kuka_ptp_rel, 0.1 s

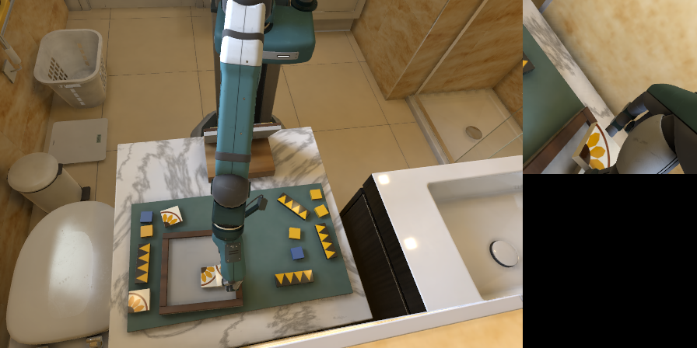R joints 2 58 72 10 -20, 784 -28 78, 7 -21 -98, 97 23 2, 29, tips 15 16 124, 16 75 126, 6 45 62. Torso joints 571. Base. Camera 936 -12 822, -49 7 -87, -1 100 9

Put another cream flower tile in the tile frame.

PTP_REL {A1 1.62, A2 0.86, A3 -1.26, A4 0.38, A5 -0.08}
GRIP(13.5)
